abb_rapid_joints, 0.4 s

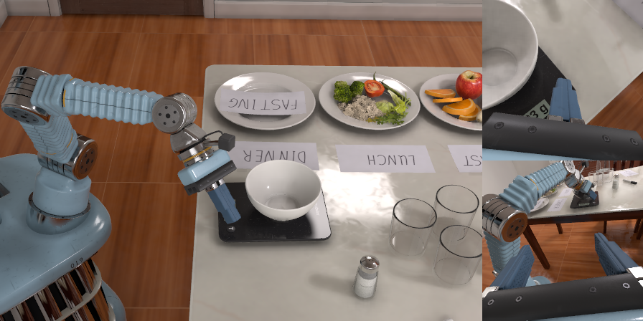R joints -20 -43 -4 124 39 57 121, 258 -124 174, 45 86 -25, 88 -47 -4, 94. L joints 113 -48 79 86 56 54 142, 632 216 56, 69 -1 -72, -1 -100 0, 0. Torso joints 197. Camera 1253 -410 922, -53 56 -64, 71 70 2
T_ROB_R: MoveAbsJ [-19.8,-43.5,-3.7,124.0,39.4,57.4,120.6], vmax, fine, tool0;
T_ROB_R: g_MoveTo 94.0;
T_ROB_L: MoveAbsJ [113.0,-48.1,79.2,86.3,55.7,53.7,141.9], vmax, fine, tool0;
T_ROB_L: g_MoveTo 0.0;
Set_torso [197.2];

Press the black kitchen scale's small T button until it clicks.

T_ROB_L: MoveAbsJ [113.1,-48.2,81.0,89.9,57.5,50.1,139.3], vmax, fine, tool0;
